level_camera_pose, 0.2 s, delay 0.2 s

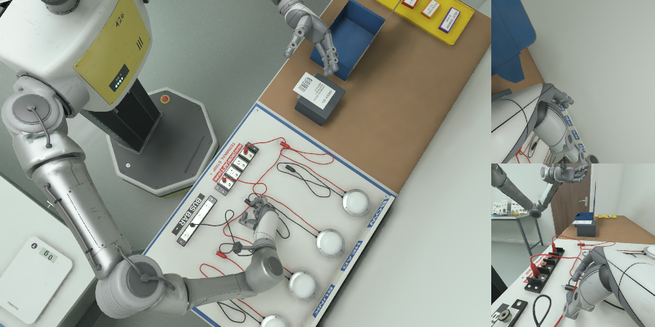R 25 1053 77, -47 80 38, 61 -2 79, 11, tips 16 31 122, 18 70 124, 7 47 80, -10 44 71. L 172 765 414, -13 -9 -99, -92 -35 16, 104, tips 9 10 133, 25 -112 135, 6 -113 135, -11 -113 131. Base. Camera 1093, 2 98 20, 100 -2 0
R506763269453580538561498579011t500500500i500500500m500500500r500500500 L543691353487491401408465516104t500500500i500500500m500500500r500500500 B500500500

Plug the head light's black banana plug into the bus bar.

R507764269452579538562500578011
